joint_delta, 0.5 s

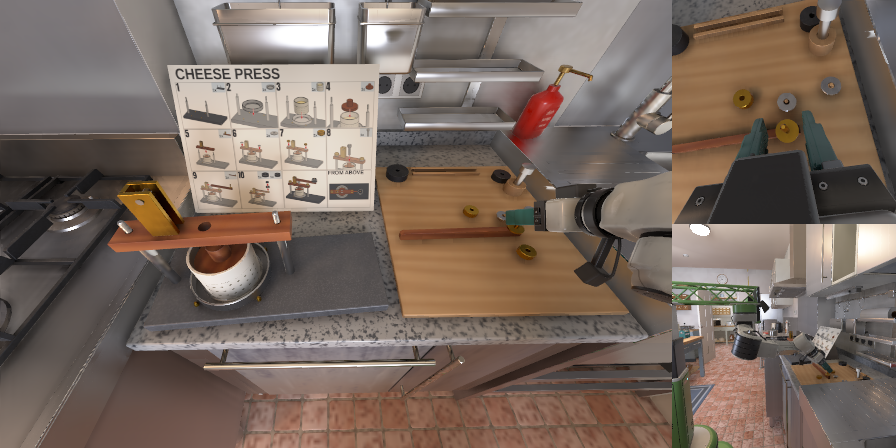R joints 102 87 -108 139 37 -57 65, 745 -263 68, 65 -14 -75, -20 -98 0, 43. Torso joints 358. Base. Head -14 48. Camera 519 176 410, 65 -16 -74, -24 -97 0

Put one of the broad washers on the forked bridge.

R475538517484576499487501 B500500500
